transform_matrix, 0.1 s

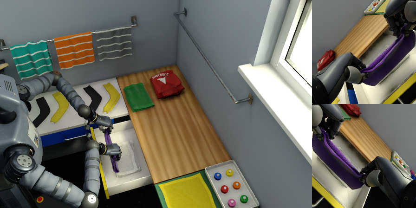R 484 -35 877, 3 0 -100, 97 25 3, 1, tips 16 38 125, 22 55 127, 4 54 125, -11 44 119, -27 49 110. L 482 147 877, 3 0 -100, -97 24 -3, 1, tips 15 -37 125, 20 -55 125, 1 -52 126, -13 -47 121, -27 -49 110. Base. Camera 400 -1091 2397, 21 66 -73, 95 -31 -1
right matrix: -0.245 0.969 0.035 0.484 0.969 0.245 0.004 -0.035 -0.005 0.035 -0.999 0.877; gripper: 0.001; thumb: 0.016 0.038 0.125; index: 0.022 0.055 0.127; middle: 0.004 0.054 0.125; ring: -0.011 0.044 0.119; little: -0.027 0.049 0.110
left matrix: -0.241 -0.970 0.031 0.482 -0.971 0.241 -0.004 0.147 -0.003 -0.031 -1.000 0.877; gripper: 0.001; thumb: 0.015 -0.037 0.125; index: 0.020 -0.055 0.125; middle: 0.001 -0.052 0.126; ring: -0.013 -0.047 0.121; little: -0.027 -0.049 0.110
base: 0.000 0.000 0.000

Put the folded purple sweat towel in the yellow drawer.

right matrix: -0.245 0.970 0.014 0.481 0.970 0.245 0.001 -0.036 -0.002 0.014 -1.000 0.862; gripper: 0.000; thumb: 0.021 0.080 0.101; index: 0.019 0.030 0.114; middle: 0.005 0.042 0.119; ring: -0.012 0.044 0.120; little: -0.027 0.049 0.109
left matrix: -0.241 -0.970 0.007 0.481 -0.970 0.242 0.002 0.147 -0.003 -0.006 -1.000 0.862; gripper: 0.000; thumb: 0.020 -0.077 0.102; index: 0.020 -0.032 0.114; middle: 0.005 -0.039 0.119
